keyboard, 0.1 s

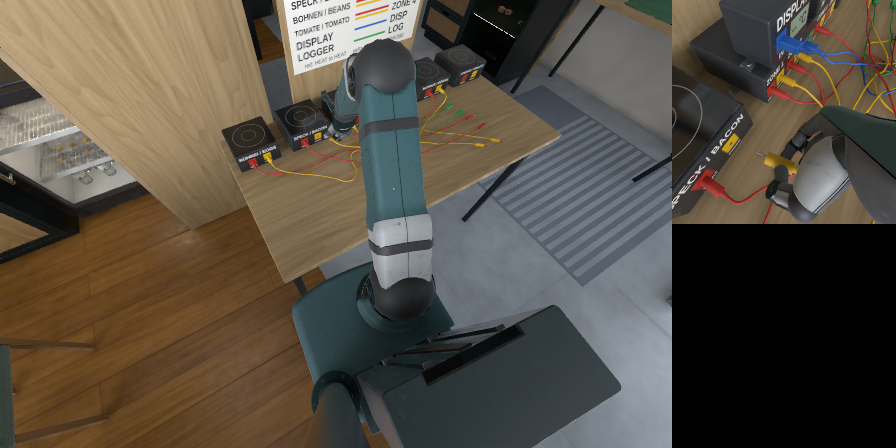R -26 691 726, -62 78 12, 71 48 52, 2, tips 18 34 106, 18 57 108, 7 45 62. Base. Head -23 62. Camera 1579, 0 88 47, 100 0 0

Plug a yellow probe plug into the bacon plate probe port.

> a5 f11 w5 i1 e2 j1 x2
